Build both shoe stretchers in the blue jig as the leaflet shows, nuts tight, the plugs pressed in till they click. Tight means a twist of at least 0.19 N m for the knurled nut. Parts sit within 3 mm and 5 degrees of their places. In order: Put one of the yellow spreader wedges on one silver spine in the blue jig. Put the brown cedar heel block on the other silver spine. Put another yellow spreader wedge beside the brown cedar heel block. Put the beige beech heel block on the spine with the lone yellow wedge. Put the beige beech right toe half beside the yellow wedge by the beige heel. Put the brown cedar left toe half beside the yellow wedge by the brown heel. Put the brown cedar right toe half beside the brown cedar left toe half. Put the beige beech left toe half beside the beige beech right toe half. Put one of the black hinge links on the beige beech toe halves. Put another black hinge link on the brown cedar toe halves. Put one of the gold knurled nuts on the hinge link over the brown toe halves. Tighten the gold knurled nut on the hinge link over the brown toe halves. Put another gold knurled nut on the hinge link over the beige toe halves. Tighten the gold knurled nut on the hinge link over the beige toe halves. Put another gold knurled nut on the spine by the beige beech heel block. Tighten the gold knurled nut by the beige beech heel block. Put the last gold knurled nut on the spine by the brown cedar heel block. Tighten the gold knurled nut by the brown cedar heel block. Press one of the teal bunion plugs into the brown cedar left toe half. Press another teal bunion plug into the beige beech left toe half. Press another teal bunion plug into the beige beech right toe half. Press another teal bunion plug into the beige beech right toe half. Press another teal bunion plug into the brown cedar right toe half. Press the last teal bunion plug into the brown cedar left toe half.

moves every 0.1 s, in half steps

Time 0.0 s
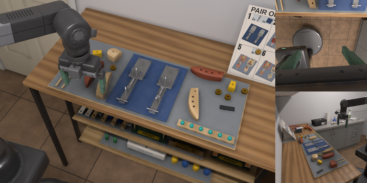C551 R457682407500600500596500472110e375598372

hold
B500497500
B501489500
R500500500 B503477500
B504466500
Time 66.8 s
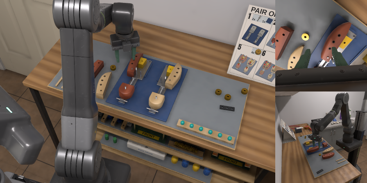C551 R485726482500600500595500531056e461612411

R463496496500428500500
R466496496500428500500
R466496496500428500500
R464498495500428500500
R464500495500430500500
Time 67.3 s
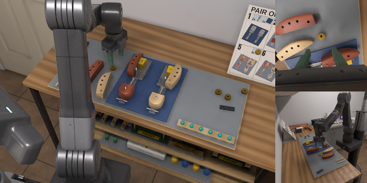C551 R475725481500600500553500585056e456611410

R464500498500430500500
R464500498500428500500
R464502495500428500500
R466502493500428500500
R464502495500428500500
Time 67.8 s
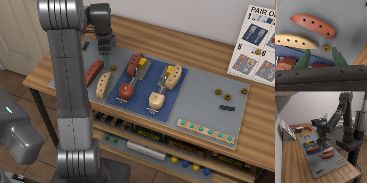C551 R465726481500600500486500599056e452611409

R466504496501428501500
R466504496501428501500
R464506495500430500500
R464508495500430500500
R469510496500434500500
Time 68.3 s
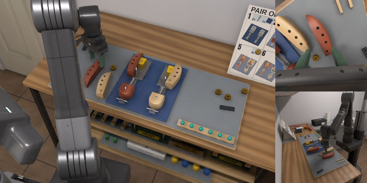C551 R455728480500600500427500568056e448611409

R471510496500442500500
R479508497500458500500
R487506496500472500500
hold
R499500499
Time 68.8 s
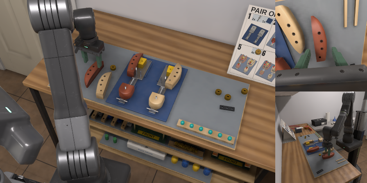C551 R451730480501600500410501544056e446611410

R500498500501500501500
R501498499
hold
hold
hold
R500510497
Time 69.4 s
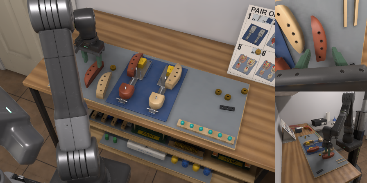C551 R451730480500600500410500544056e446611409

R500522497
R501534499
R503538497
R501530496
R500518497
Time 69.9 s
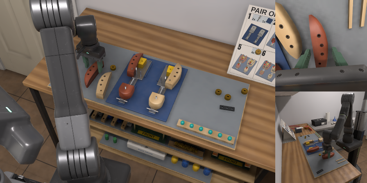C551 R451739480500600500410500544056e445614414

R500508497
hold
R501498499
R501498499500498500460
R501498499500500500460
R500498497500500500460
hold
